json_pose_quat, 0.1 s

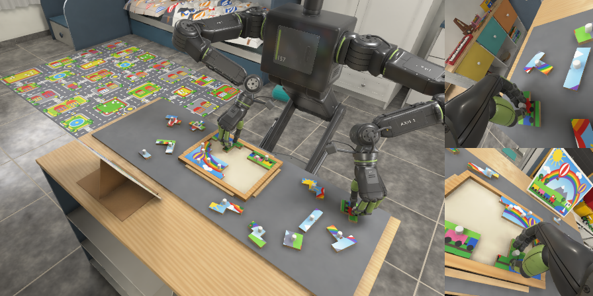R 402 -42 40, 0 0 -100, 98 -19 0, 22, tips 15 28 124, 24 65 125, 6 65 126, -10 41 65, -22 39 59. L 400 424 34, -1 0 -100, -67 -74 1, 6, tips 15 -35 124, 24 -57 126, 7 -55 125, -10 -40 66, -21 -39 60. Base. Camera 1093 455 732, -60 -47 -65, -63 78 3
{"right": {"position": [0.402, -0.042, 0.040], "rotation": [0.001, -0.770, -0.638, 0.001], "gripper": 0.022, "thumb": [0.015, 0.028, 0.124], "index": [0.024, 0.065, 0.125], "middle": [0.006, 0.065, 0.126], "ring": [-0.010, 0.041, 0.065], "little": [-0.022, 0.039, 0.059]}, "left": {"position": [0.400, 0.424, 0.034], "rotation": [0.002, 0.932, -0.362, -0.002], "gripper": 0.006, "thumb": [0.015, -0.035, 0.124], "index": [0.024, -0.057, 0.126], "middle": [0.007, -0.055, 0.125], "ring": [-0.010, -0.040, 0.066], "little": [-0.021, -0.039, 0.060]}, "base": [0.000, 0.000, 0.000]}

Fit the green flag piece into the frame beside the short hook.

{"right": {"thumb": [0.015, 0.028, 0.125], "index": [0.024, 0.066, 0.125], "ring": [-0.010, 0.041, 0.066], "little": [-0.021, 0.039, 0.059]}, "left": {"position": [0.400, 0.424, 0.033], "gripper": 0.003, "thumb": [0.015, -0.037, 0.124], "index": [0.023, -0.057, 0.125], "middle": [0.007, -0.054, 0.125], "ring": [-0.010, -0.040, 0.064], "little": [-0.021, -0.039, 0.059]}}
